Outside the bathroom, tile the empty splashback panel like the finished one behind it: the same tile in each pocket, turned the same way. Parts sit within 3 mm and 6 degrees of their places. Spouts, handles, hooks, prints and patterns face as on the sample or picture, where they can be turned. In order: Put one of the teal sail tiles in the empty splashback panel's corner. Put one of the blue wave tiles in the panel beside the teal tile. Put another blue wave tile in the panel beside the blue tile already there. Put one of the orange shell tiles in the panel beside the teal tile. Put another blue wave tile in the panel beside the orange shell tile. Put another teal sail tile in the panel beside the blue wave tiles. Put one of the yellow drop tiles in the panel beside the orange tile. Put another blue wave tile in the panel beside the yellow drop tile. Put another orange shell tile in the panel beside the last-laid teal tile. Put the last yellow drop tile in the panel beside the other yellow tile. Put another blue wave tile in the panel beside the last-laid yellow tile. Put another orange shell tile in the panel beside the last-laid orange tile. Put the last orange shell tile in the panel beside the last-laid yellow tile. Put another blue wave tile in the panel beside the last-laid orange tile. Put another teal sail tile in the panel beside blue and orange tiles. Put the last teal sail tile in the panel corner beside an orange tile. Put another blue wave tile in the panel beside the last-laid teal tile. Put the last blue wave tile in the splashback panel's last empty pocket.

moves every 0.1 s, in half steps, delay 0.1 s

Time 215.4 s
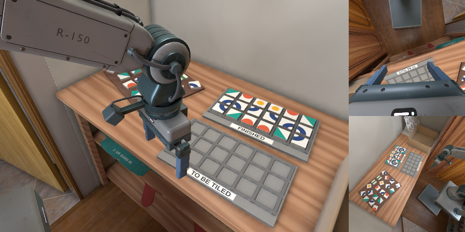C543 R495603329501600501443500582110e426510287

hold
B500500503
B500500509
B500500519
B500500530
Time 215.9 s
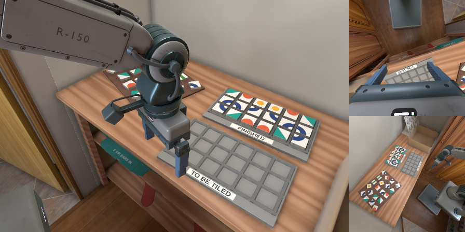C543 R494603332500600501441500581110e426510288

R498500501 B500500540
B500500549
B500500556
B500500562
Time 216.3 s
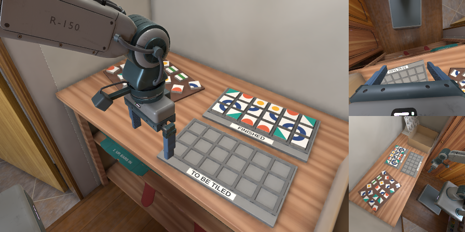C543 R486603342500600501432500574110e424510290

B500500568
R499500503 B500500574
B500500579
B500500582
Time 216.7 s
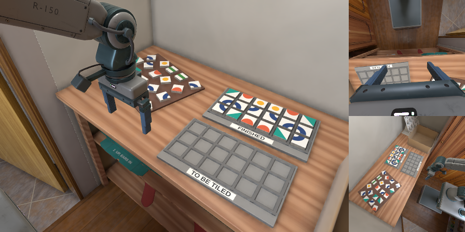C543 R467603361500600501417500556110e418510296

B500500584
B500500585
B500500585
B500500584
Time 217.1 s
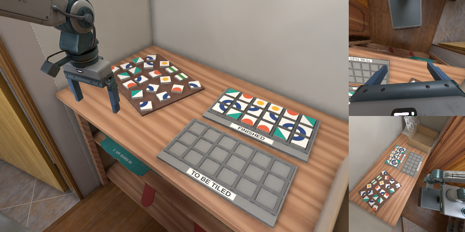C543 R442603374500600501406500534110e411510300

B500500581
B500500577
B500500572
B500500566
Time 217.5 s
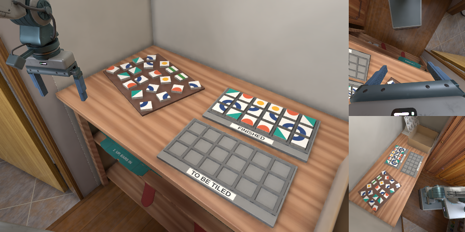C543 R420603381500600501401500515110e405510301

B500500559
R502500499 B500500552
B500500543
B500500534
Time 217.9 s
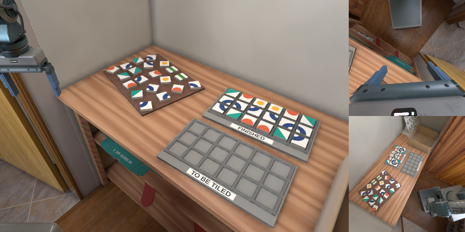C543 R401603383500600501400500498110e399510302

B500500524
R503500501 B500500515
B501500506
B509500502
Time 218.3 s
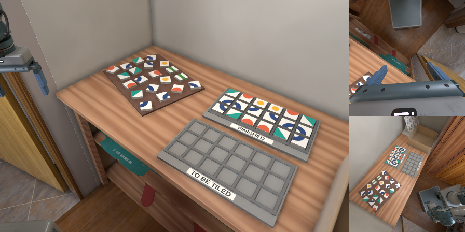C543 R394603383500600501400500491110e396510302

B523500503
B538500506
R500502504 B550500509
B558501511
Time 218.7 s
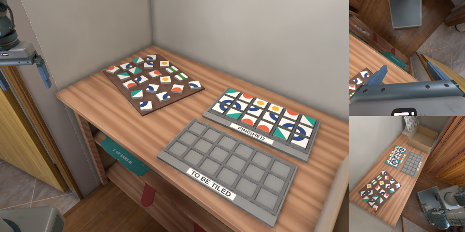C543 R392603394500600501400500490110e395510310

B561501512
B559501511
B552500508
B541500507
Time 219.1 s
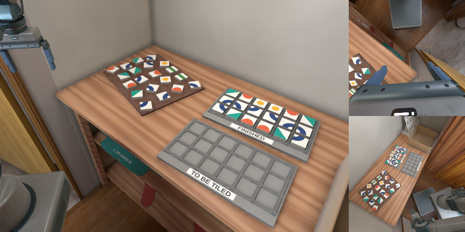C543 R385604419500600501401500487110e392510335

B528500505
B513500503
B504500496
B503500485
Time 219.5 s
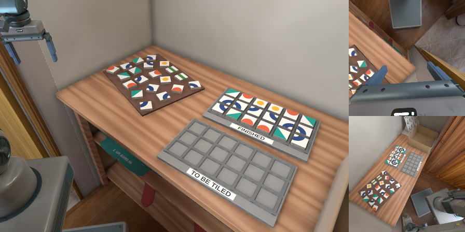C543 R383604429500600500401500486110e390510348

B508500472
R502502504 B514500459
B518499450
R503500501 B521499441
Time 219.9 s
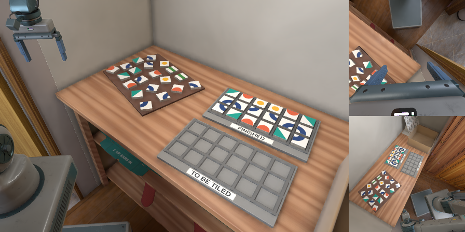C543 R392603433500600501400500494110e391510351

R503500501 B524499434
B526498428
B528498422
R502500499 B529498419
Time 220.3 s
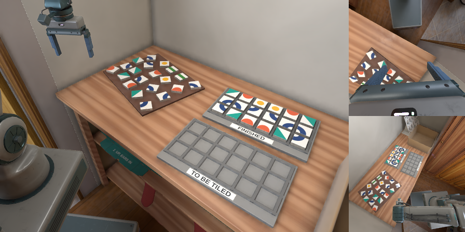C543 R415603441500600501401500514110e398510360

B529498419
B529498418
B529498420
B528498423
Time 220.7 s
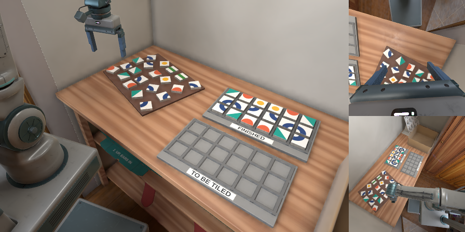C543 R444603444500600501407500537110e408510370

B526498428
B523498436
B520499445
B516499455
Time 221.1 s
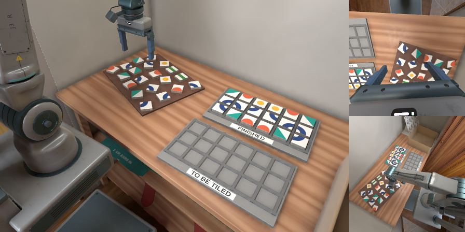C543 R470603442500600501417500555110e420510377

R498500501 B513499464
B509499475
B505499487
R498498501
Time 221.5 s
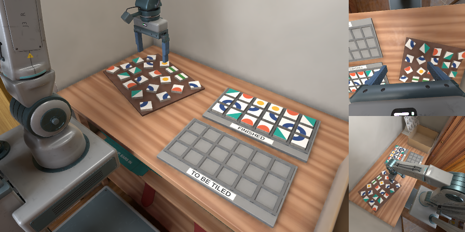C543 R481604439500600501422500563110e426510380

hold
hold
hold
hold
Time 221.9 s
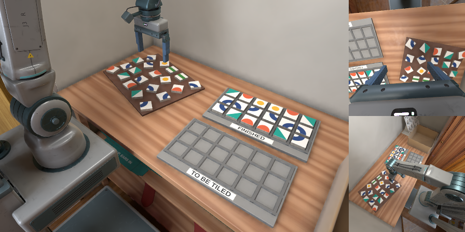C543 R481603440500600501422500563110e426510380

R491504510500504500460 B500500500
R480512525500506500460
R466520544500508500467
R455526558500510500500
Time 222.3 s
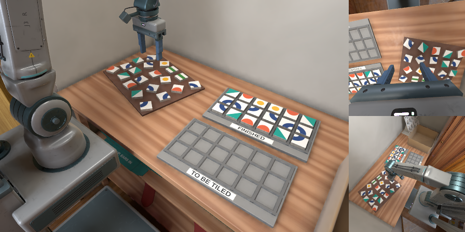C543 R477605444500600501425500566060e427511382

R443530571500510500500
R436534580500510500500
R434538586500510500500
R434540586500510500500
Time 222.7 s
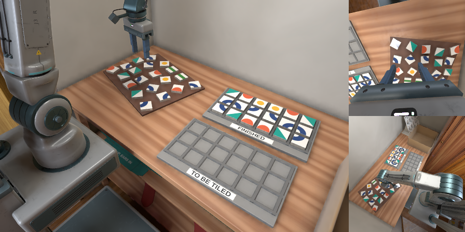C543 R466612458500600500429500571060e428512388

R434540586500510500500
R435542583500510500500
R436550580500510500500
R439558577502510499500
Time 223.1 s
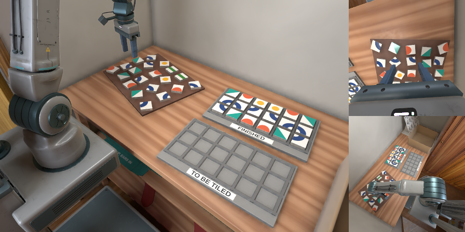C543 R452620476500600500435501576060e429517402

R443568571502510499500
R450576564500510500500
R465580547501510502500
R478576531503510501500
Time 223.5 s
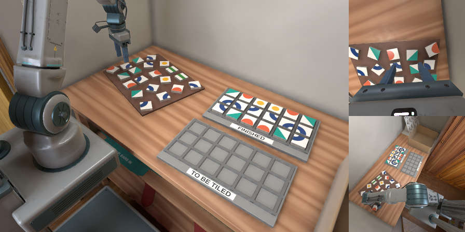C543 R440635490500600499441501581060e428525418

R488560513502510499500
R495542504
R500522500500504500500
hold
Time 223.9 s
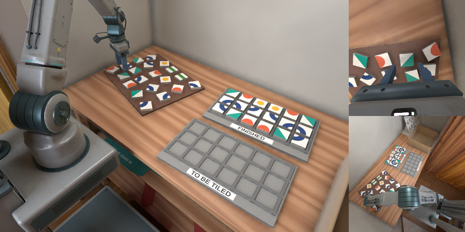C543 R438647493500600500445500584060e427532427

hold
hold
R498516501
R497534499
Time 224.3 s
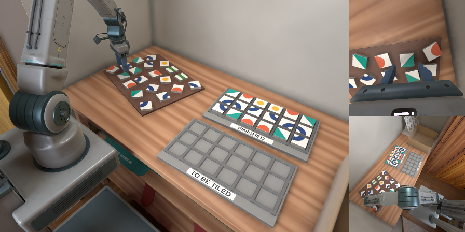C543 R438647493500600500446500584060e427532427

R497544499
R499542498
R500534500
R500524500
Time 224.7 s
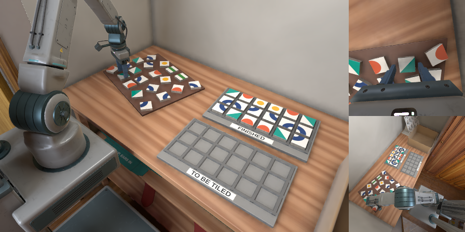C543 R438656493500600500446500584060e428536431

R500514500
hold
hold
R500500500500500500460
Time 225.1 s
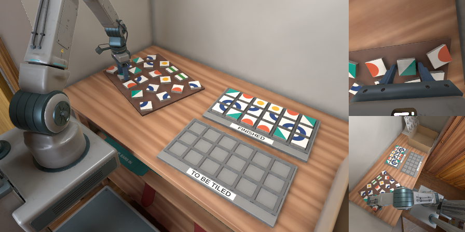C543 R438659493500600500446500584060e428538433

R500500500500500500460
R500500500500500500460
R500500500500500500490
R500498500500500500490
R500484500500500500490
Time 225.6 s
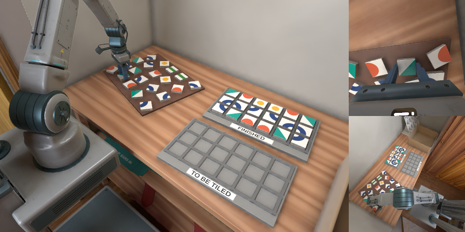C543 R438659493500600500446500584047e428538433

R504468498500502500500
R517454484500506500500
R536450468500512500500
R559458448500516500500
